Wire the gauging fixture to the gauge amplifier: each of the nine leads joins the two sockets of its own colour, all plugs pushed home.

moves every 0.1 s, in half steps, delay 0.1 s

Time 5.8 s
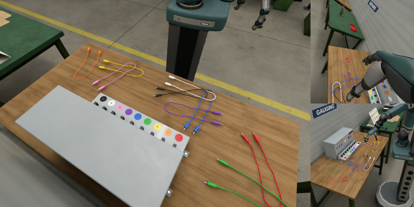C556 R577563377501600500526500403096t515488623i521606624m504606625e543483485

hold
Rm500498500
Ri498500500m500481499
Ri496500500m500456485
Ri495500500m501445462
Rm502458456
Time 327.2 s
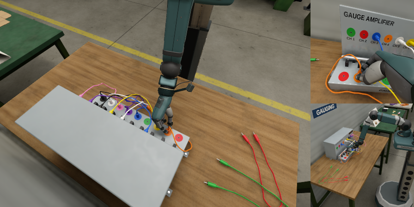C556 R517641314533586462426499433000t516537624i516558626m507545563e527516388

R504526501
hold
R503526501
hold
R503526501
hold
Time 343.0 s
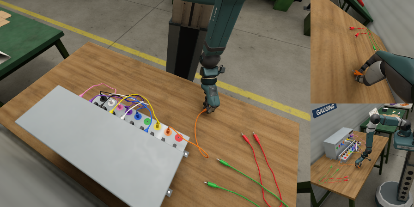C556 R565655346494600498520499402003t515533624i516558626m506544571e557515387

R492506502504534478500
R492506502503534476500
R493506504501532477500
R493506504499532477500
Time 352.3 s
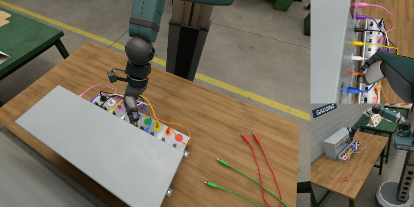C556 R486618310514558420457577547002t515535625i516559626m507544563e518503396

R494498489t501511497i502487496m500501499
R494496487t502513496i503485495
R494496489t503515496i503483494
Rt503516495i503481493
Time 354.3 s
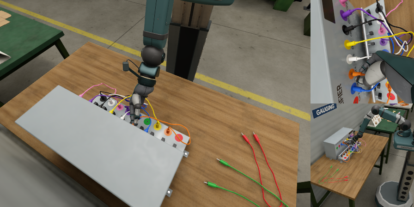C556 R487619310498522402461589521005t515533624i516561625m507543575e518505395

Rt503527489i505476489
Rt504530486i506472486m500500497
Rm500500497
R499498496m500500497
R498494494t503529486m500500497
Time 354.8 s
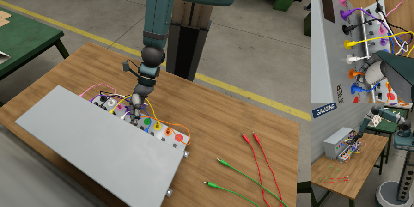C556 R487619310498522403461589521000t515536623i516557624m507543571e518505395

R494492489t504530486m500500497
R493492485
R492490482m500500497
R491490480
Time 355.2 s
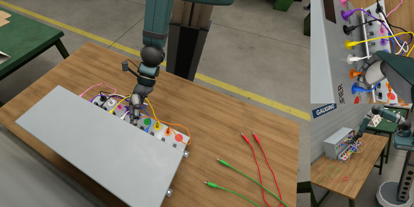C556 R486618309498523403461589522000t514537623i516558624m507544567e518505395

R491490478i506471486m500500497
R492492475
R492494473
R492496473m500501499
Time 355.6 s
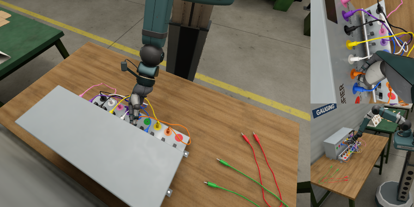C556 R486618309498524403461589523000t513538623i516559624m507544564e518505395

hold
hold
hold
R496498489t505528487
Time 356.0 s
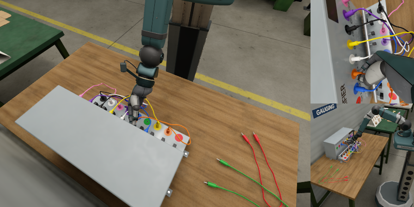C556 R485618308497523403461589522000t514537623i516558625m507545563e518506395

R497500497t504520492i504478491m500500502
R497500499498500501500t502505499i501494498m500497504
Rt501494501i499505501m499499509
R497496505t500493501i498507501m499500508
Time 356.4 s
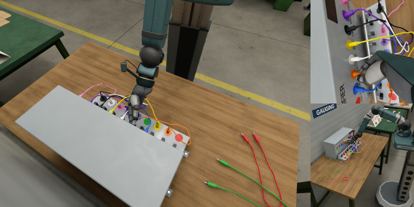C556 R485618309497523403461589522000t515535624i516559625m507543566e518506395

R496492514498502501500t501491501i499508501
R496488528t500491500i499510500m500500502
R499484542500504500500t500495500i500509500m500500502
R508472552
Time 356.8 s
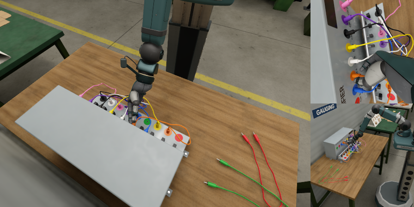C556 R485616312496522403461589522015t515526624i515568625m506543573e518503396

R516464558i500504500
R520464550i500501500
R516472539i500497500
R511484522i500496500
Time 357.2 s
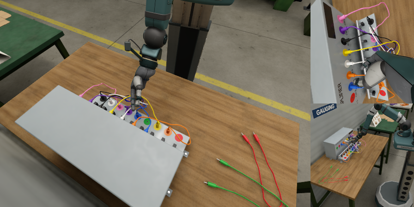C556 R488609323495522403461589522019t515525624i515573626m506543574e519494401

Ri500496500
hold
hold
R508500498501494504500t500501500i500498500
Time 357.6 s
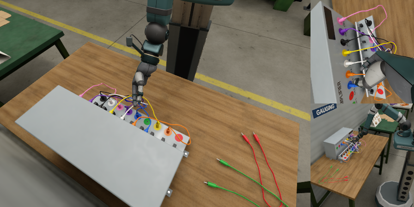C556 R489608325495522403461589522017t515525624i515569626m506543574e519491402

R516500497502490508500i500499500
R526500496506484511500
R534498495507478515500
R542498495508472518500
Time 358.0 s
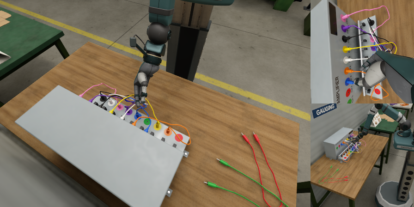C556 R493608324502525403454586521016t515525624i515569626m506543574e520491402

R546498494507470521500
R546498494507470521500
R548498493509470520500
R548498491509470520500
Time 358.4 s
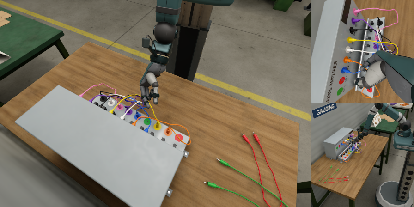C556 R502608323518531407438578514016t515525624i515569626m506543574e524490401

R548498491507468521500
R549498491507468521500
R548496493507470521500
R550496493505470522500
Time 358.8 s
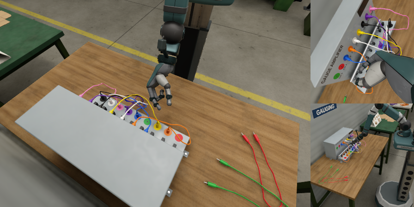C556 R513608322533540414426567503016t515525624i515569626m506543574e528489401

R550498493505468522500
R549498491505468522500
R549498491505468522500
R549498491505468522500
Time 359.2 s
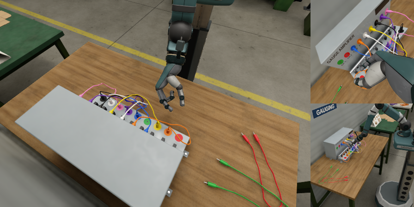C556 R523608321544549425417554487016t515525624i515569626m506543574e532488400

R549496491505468522500
R551496490505468522500
R551496490504468520500
R551496490502468520500
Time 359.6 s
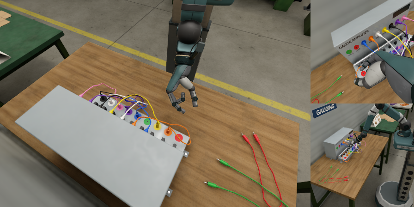C556 R533608319551559438415542469016t515525624i515569626m506543574e536487400

R551496490502468520500
R551498490503468522500
R551498490503468522500
R554498491500468521500
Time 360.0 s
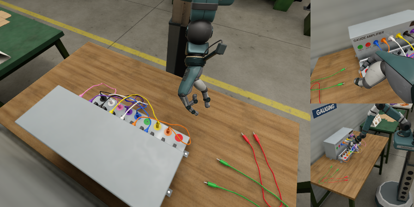C556 R543608318554569451418530451016t515525624i515569626m506543574e541487400

R554496491500468521500
R554498491501468523500
R551498490501468523500
R554498491500468521500
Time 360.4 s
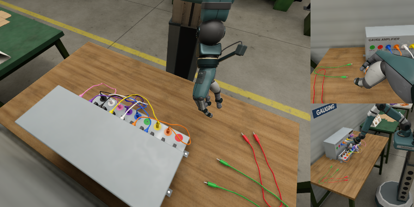C556 R554607317553577464428518433016t515525624i515569626m506543574e546487400

R550496493500470521500
R534498495500480513500
hold
hold
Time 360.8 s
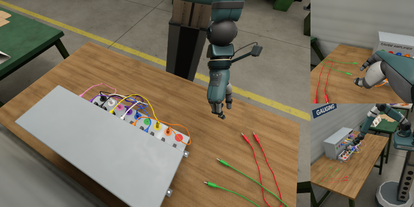C556 R562607315549583473440510421016t515525624i515569626m506543574e550487399

R500500500500500500500
hold
R504498499501498502500
R520498498501486508500
R540498494499474517500
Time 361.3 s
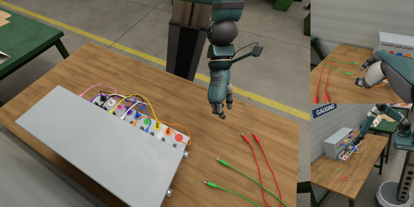C556 R562607315548583474440510421016t515525624i515569626m506543574e550487399

R552498492498468521500
R554498491498468521500
R555498493498468521500
R555500493496466522500
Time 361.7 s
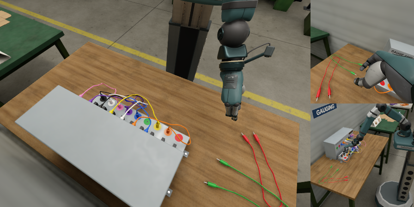C556 R571607314541589483457502410016t515525624i515569626m506543574e554488399

R553504494496466522500
R550510493496468522500
R548518493496468520500
R546524494496470520500
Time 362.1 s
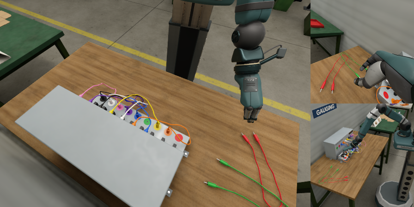C556 R580608313531594489477496403016t515525624i515569626m506543574e559490399

R543532497496470520500
R541534497496470522500
R541534497496468520500
R543534497494468521500
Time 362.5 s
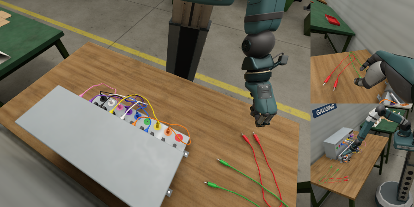C556 R590614312517598492503491400016t515525624i515569626m506543574e564495396

R541534497494470521500
R541534497494470521500
R541534496494470521500
R543534497494468521500
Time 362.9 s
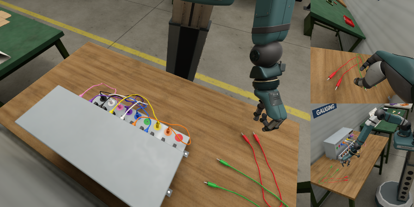C556 R597622311504599491526490404016t515525624i515569626m506543574e569502394

R541534497494468521500
R542534499493470519500
R540536500491470519500
R540536500491470519500
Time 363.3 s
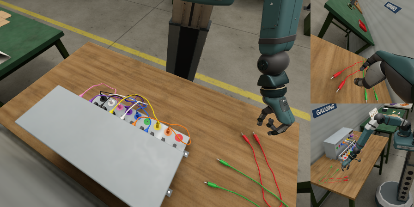C556 R605629310492599486548492413016t515525624i515569626m506543574e574510392

R537538499491470519500
R531542499491472519500
R523546501493474519500
R516546503493476517500
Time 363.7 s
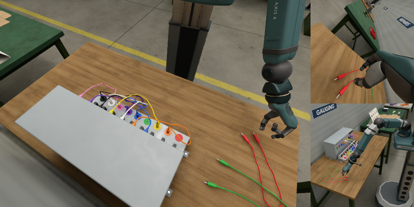C556 R612637309482596477567495426016t515525624i515569626m506543574e579518392

R509540503493482513500
R504530501495488510500
R502516499497494505500
R501506502
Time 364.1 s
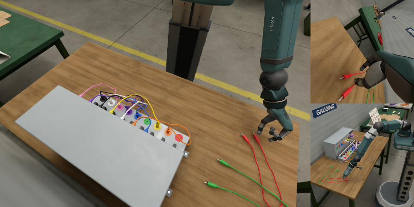C556 R614645309476592471577500436016t515525624i515569626m506543574e581526391

hold
hold
hold
R499502503495496504500
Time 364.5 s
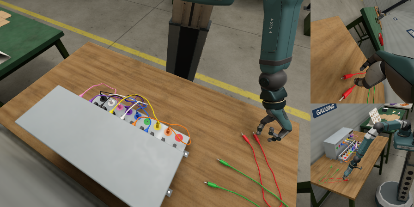C556 R614646310475592470577500437016t515525624i515569626m506543574e581527391

R499506504489490506500
R499510509484484509500
R499514509480480510500
R497516509479480513500
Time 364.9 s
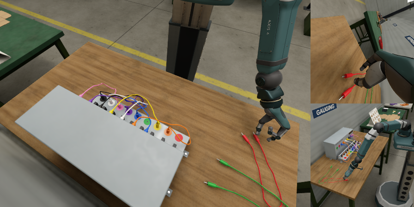C556 R614647310474588460582499443016t515525624i515569626m506543574e581527391

R497516509477480514500
R497518511477480514500
R497518509477482514500
R498522507483486512500
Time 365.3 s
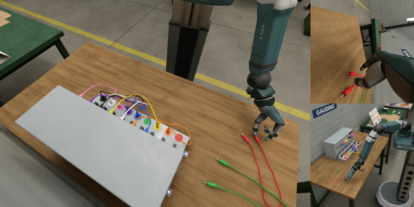C556 R614650311473579445589499455016t515525624i515569626m506543574e582530391

R497528505486490509500
R501526502491494505500
R501520502i500499500
R508510499500498500500
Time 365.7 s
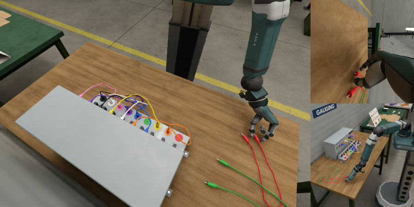C556 R614655312473571435593500462016t515525624i515569626m506543574e583536391

R513504502500498500500t500501500i500498500
R513500507t500503499i500497499m500500499
R508500506m500500498
R500500500m500500497
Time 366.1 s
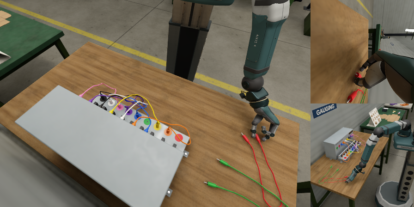C556 R616656313474571435593500463013t515527624i515566625m506543574e584537392

R492500494i500499500
R492500494t500501500m500500498
hold
hold
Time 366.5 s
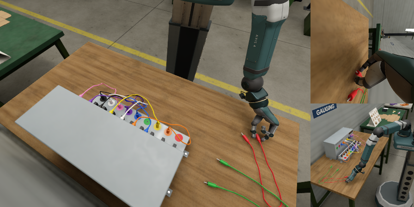C556 R615656312474571435593500463011t515529624i516564625m506544571e583538392

hold
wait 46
R504500501507504496500
R511498503520510491500
R518498503527516487500
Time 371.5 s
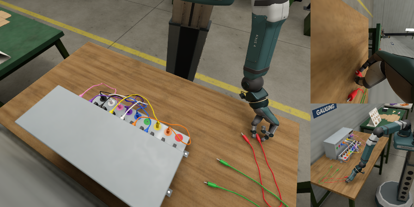C556 R615656312474572436592500462010t515529624i515564625m506544571e583537392

R520498502531520484500
R518498503531522484500
R516498503529524485500
R516500503524524484500
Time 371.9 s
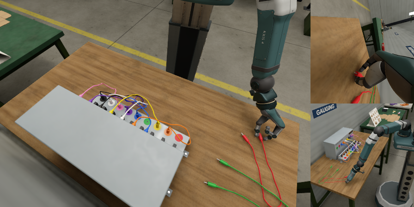C556 R619656313474586456586500450010t514529624i515563625m506544570e584535392

R513500502522526483500
R511500503522528483500
R511502501522528483500
R509502501519530481500
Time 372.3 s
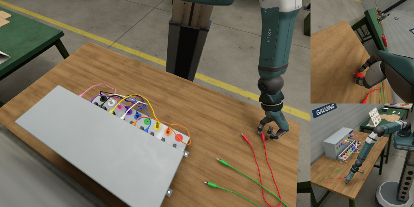C556 R621655315479595475576500434010t514529624i515563625m506543570e585535392

R507502502517530482500
R507502502515530481500
R507502502515530481500
R505502503512532479500
